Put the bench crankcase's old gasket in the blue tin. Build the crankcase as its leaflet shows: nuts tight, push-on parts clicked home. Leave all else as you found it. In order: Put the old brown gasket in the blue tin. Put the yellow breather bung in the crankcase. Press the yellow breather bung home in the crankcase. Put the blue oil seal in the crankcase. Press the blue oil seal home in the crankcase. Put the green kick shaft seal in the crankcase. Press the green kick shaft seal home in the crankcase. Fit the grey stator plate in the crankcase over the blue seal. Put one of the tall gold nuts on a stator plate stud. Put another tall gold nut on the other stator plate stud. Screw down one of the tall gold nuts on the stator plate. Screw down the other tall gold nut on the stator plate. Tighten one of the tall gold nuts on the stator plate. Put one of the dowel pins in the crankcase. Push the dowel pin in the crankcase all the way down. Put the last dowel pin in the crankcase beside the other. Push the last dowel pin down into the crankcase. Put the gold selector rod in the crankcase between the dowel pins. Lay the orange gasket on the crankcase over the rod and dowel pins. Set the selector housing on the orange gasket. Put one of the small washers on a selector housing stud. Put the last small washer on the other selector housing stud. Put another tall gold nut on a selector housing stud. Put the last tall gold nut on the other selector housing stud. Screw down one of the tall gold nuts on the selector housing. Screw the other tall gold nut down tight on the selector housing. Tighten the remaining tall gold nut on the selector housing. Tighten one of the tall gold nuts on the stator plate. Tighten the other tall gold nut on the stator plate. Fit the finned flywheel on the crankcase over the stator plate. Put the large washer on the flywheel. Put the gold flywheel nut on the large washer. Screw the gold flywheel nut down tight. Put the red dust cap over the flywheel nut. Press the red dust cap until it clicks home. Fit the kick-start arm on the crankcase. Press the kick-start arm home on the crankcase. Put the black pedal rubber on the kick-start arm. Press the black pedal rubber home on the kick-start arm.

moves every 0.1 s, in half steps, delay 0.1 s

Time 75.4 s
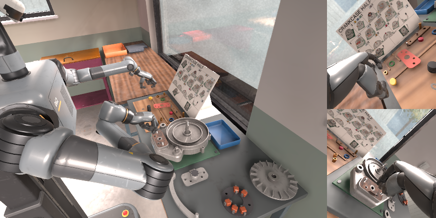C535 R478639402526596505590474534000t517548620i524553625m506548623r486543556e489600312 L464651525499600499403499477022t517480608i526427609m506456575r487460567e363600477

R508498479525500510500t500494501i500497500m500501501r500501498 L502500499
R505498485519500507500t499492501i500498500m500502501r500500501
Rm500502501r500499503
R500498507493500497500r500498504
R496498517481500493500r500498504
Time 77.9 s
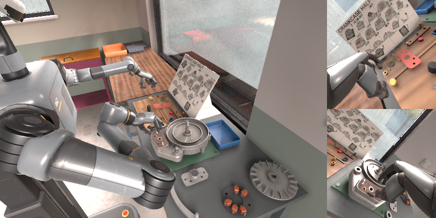C535 R479638402525596508591474533025t516526623i525568625m506567624r487540567e489599310 L464651525499600500403499477022t517480608i526427609m506456575r487460567e363600477

Rt501501501
R497504499502500499500i500499500
R493508497503500493500
R488514496504500488500
R485518495506500487500
R482520494507500484500
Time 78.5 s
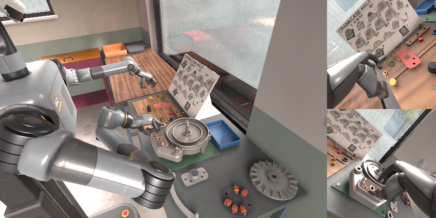C535 R477641401532594511589466532023t517527624i525567625m506567624r487540567e488601311 L464651525499600499403499477022t517480608i526427609m506456575r487460567e363600477

R482522494507500484500e496508512
R489524497504500488500
R500528500502500492500
R507528500502500496500
R508522502
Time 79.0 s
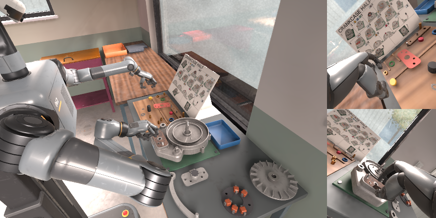C535 R475648401541590515585456530023t517527624i525567625m506567624r487540567e486604313 L464651525499600499403499477022t517480608i526427609m506456575r487460567e363600477

R508516502
R506510501
R503506501
hold
hold
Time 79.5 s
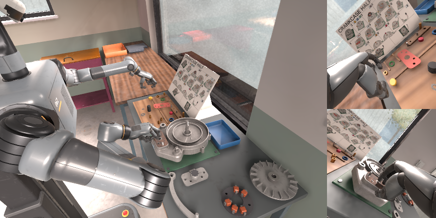C535 R477651401541590515585456530023t517527624i525567625m506567624r487540567e486604312 L464651525499600499403499477022t517480608i526427609m506456575r487460567e363600477

Rt500501500i500499500m500499500
Rt500505500i500495500m500495500
hold
Rt500505500i500495500m500495500
Rt500505500i500495500m500495500
Rt500504500i500495500m500495500
Rt500504500i500495500m500495500
